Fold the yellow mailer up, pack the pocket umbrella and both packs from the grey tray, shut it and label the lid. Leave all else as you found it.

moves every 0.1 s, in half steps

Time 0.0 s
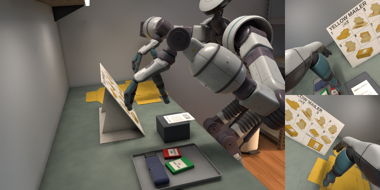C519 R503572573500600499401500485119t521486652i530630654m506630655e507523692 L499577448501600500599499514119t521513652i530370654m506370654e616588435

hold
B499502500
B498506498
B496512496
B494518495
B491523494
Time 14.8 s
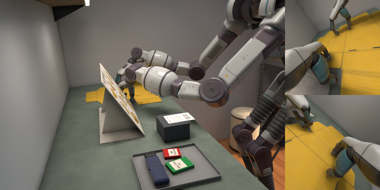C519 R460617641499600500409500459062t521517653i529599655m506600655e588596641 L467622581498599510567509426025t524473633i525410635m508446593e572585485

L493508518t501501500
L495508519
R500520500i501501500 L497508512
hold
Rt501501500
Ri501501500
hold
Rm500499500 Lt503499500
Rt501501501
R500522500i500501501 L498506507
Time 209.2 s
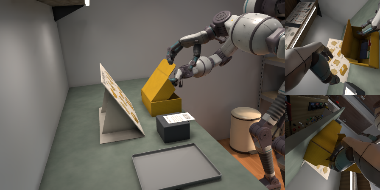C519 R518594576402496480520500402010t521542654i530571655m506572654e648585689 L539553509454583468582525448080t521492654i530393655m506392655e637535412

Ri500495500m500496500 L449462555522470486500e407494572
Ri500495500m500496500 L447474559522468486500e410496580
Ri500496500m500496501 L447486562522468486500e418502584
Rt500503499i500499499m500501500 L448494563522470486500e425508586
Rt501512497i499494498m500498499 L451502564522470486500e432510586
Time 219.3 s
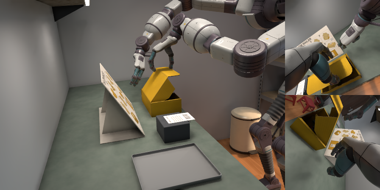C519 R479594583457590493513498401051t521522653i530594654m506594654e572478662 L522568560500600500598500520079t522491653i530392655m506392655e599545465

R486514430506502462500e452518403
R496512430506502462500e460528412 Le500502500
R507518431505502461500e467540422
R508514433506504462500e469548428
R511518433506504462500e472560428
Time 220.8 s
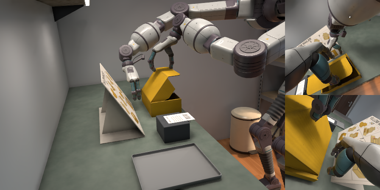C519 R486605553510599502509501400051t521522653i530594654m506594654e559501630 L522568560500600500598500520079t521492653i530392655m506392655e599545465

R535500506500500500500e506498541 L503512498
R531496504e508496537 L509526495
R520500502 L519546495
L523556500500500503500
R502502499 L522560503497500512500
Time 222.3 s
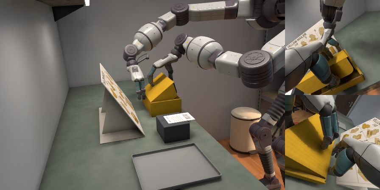C519 R492605553510599502509501400052t521522654i530594655m506594654e560500637 L519590558491600498598509519082t521494653i530392655m506392655e605556463

Rt502499499
Lt499494501
hold
hold
Lt499495500
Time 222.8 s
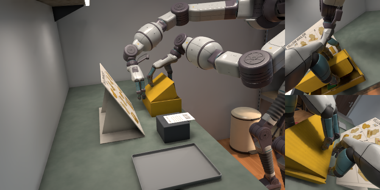C519 R492605553510599502509501400052t521522653i530594654m506594654e560500637 L518590558491600498598509519080t521492654i530392655m506392655e605556463

Lt499495500
Rt502499501i501501501 L502506499
L504512499500502503500
L507516499m501501500
L506520498e505504494
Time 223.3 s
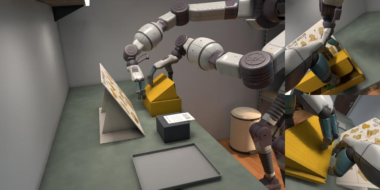C519 R492605553510599502509501400053t521521653i530594655m506594654e560500637 L519591558489599498598511518080t522491654i530392655m506390654e606557463

Rt502500500 L507520499
L508520501t500497500m500501500
L514518502503500490500t500494500i500504500m500503500
Ri500501500 L515514503505500481500
L511514501506500475500
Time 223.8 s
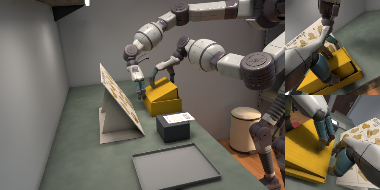C519 R492605553510599502509501400052t522522653i530595655m506594654e560500637 L522594558492600498598509518083t521492653i530391655m506386654e606558462

Rt501500500i499500499 L504518502506500472500
L501522502505500471500t501492500i500506500
Ri500499500 L498526501505500471500t501491500i500507500m500508500
Rt500500501 L500524500504500476500t501489500
Lt500504500i500499500m500503501
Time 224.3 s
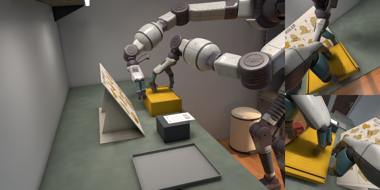C519 R492605553510599502509501400052t522521653i530594655m506594654e560500637 L523597559510599502598490518071t522484653i530395654m506392654e605558465

Rt499500500 Li500497501
Lt499507500m499500501
Li500497500
R494498499 L498500501i500497500
R485488497 L498478501e490482500
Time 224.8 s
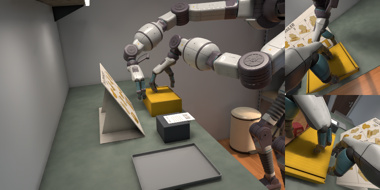C519 R492605553510599502509501400052t521521654i530594655m506594654e560500637 L523597559511599502598488518079t521492654i530393655m506392654e605558466

R481466505500506500500 L497456490500504500500t500498500i500502500m500503500e492472486
R491436530500514503500 L495440461500516510500t500496500i500507500m500505500e506470449
R503416559499524506500e530440591 L496444432501526517500i500509500m500505500e527478418
R509414579501528507500e543442611 L495452415502530522500t500496500i500504500m500505500e543482398
R507424588501528507500e550454610 L494464411502530522500t500497500i500503500m500504500e553484395
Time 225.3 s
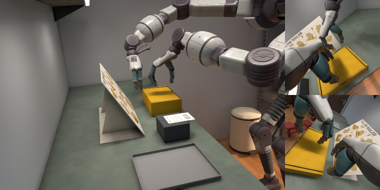C519 R490590563507600501495501400052t521521654i530594655m506594654e565490651 L521585548502600501600498504069t522488654i530399655m505398655e608551452

R506438596501526507500e555466609 L495480405502530522500t500497500e563490395
R504454593499526506500e554476599 L496488410502530522500t500497500e568494402
R505468578499526506500e551486585 L498496426502532522500t500496500i500503500m500502500e568498414
R503478553499524506500e539492561 L499496450502528519500t500501500i500501500m500501500e553498438
R504490528 L500500474t500499500i500499500
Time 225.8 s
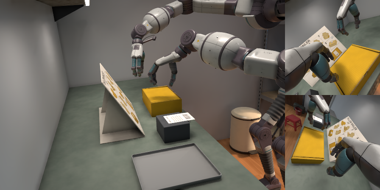C519 R491578583501600500472500404052t521521654i530594655m506594654e578484673 L520581528484599503596516477062t522484654i530402655m505401655e624550430

L499502493502504503500i500499500
hold
R497502500500500500500
hold
hold
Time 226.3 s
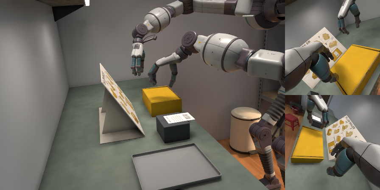C519 R491578584500600500471500404052t521521654i530594655m506594654e579484675 L519581528483598504595518476062t522483654i530401655m505401655e625550428

hold
Li500499500
Lt500505501i499493501m500510495
Lt500516501i496483501m501531479
Lt500523500i493479500m502541455
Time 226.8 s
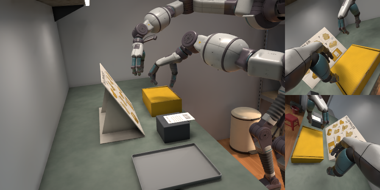C519 R491578584500600500471500404052t521521654i530594655m506594654e579484675 L519581528483598504595518476066t521490655i528392656m506416647e625550428

Lt500523498i493482498m503530449
Lt500515497i496487497m502513464
hold
L500500500m500500494
hold
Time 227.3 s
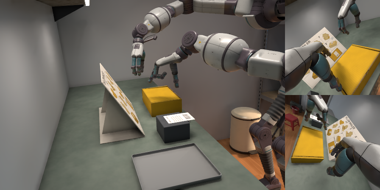C519 R491578584500600500471500404052t521521654i530594655m506594654e579484675 L520581528483598504595518476084t521514652i522373654m508446594e625550428

hold
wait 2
R509506498500492500500t500502500i500498500m500499501 L514496482500496503500t500494502i499502501
R516510495500486500500t500506500i500495500m500495501 L529492465499492506500t500490501i499505501
R524512494500482500500t500509500i500492500m500492500 L539492452501490507500t500488501i500509501
R524508492500482500500t500511500i500490500m500490500 L537492453501490507500t500489500i500510500
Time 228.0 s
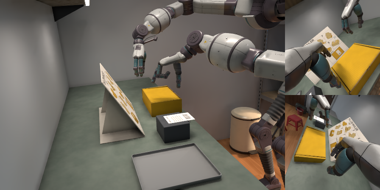C519 R493579583500600500478500402042t522527654i530589655m506589655e579486675 L524580522480598504596521480071t522504653i521379655m508445593e631551424

R522510493500480500500t500505500i500495500m500494500 L536494452501488507500t500490500i500510500e546500462
R521512494500480500500t500504500i500495500m500495500 L536492455499488508500t500490500i500509500
R521512494500482500500t500502499m500498499 L536494455501490507500t500489500i500510500
R522512496502482499500t501512497i500492498m500496498 L537496456499490506500t500489500i500511500
R524512494502482499500t500502500i500499500m500499500 L537496453499490506500t500490500i500511500
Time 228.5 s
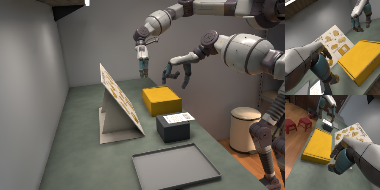C519 R499582582500600500494500400024t522536653i530580654m506581654e578489675 L533578510473596502596527489047t522488653i521396655m508445593e643551415

R521512494499480498500t500504499i500497499m500498500 L537498453501488507500t500491500i500511500e548496468
R518510494499480498500t499496501i500503501m500501501 L536498452501488507500t500491500i501510500
R513506497500482500500 L536498455499490508500t500491500i501510500
L536498455498490507500t500491500
L537502453499490506500t500492500i500505500
